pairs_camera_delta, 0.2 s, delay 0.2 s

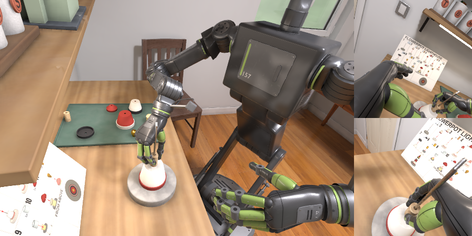R -70 128 637, 6 90 44, -68 36 -64, 14, tips 15 31 124, 23 57 125, 6 62 125, -10 43 56, -22 42 51. L 120 121 399, -63 -18 75, 76 -31 57, 96, tips 15 12 123, 21 -106 124, 4 -106 125, -13 -107 122, -28 -104 102. Base. Camera 625, 12 -80 -59

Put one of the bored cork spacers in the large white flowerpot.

R: position x=+0 y=-4 z=-1 rotation rx=+0.3 ry=+0.0 rz=+0.0 grip=+7 thumb thumb_x=+0 thumb_y=-5 thumb_z=+0 index index_x=+0 index_y=+4 index_z=+0 middle middle_x=+0 middle_y=+5 middle_z=+0 ring ring_x=+0 ring_y=+0 ring_z=+0 little little_x=+1 little_y=-1 little_z=+0 | L: position x=+0 y=+0 z=+0 | base forward=+0 left=+0 turn_left=+0.0
